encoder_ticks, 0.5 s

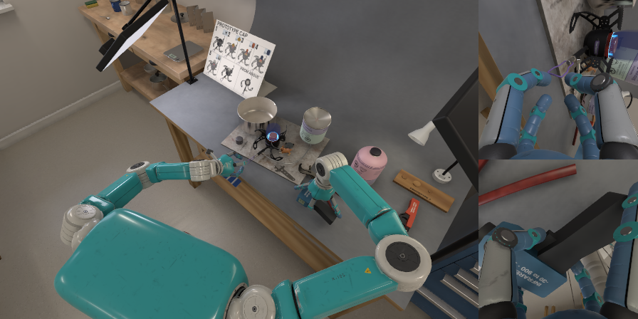R joints 104 78 -95 104 108 -81 -118, 464 -332 931, 0 1 -100, -95 31 0, 41, tips 0 -27 122, 89 0 115, 0 27 123, -84 0 118. L joints 61 24 -49 113 -160 81 92, 532 -10 915, 75 -38 -54, 66 39 64, 26, tips 0 19 123, 20 0 123, 0 -20 123, -20 0 123. Torso joints 340. Base. Camera -20 -285 1737, 55 28 -79, 40 -92 -5
3232,2935,971,3229,3281,1129,701,41,0,-27,122,89,0,115,0,27,123,-84,0,118,2736,2320,1494,3330,228,2967,3097,26,0,19,123,20,0,123,0,-20,123,-20,0,123,340,0,0,2048

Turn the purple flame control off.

3233,2935,972,3229,3282,1128,701,26,0,-10,115,85,0,118,0,4,113,-85,0,118,2741,2292,1474,3264,192,2941,3100,26,0,19,123,20,0,123,0,-21,123,-20,0,123,340,0,0,2048
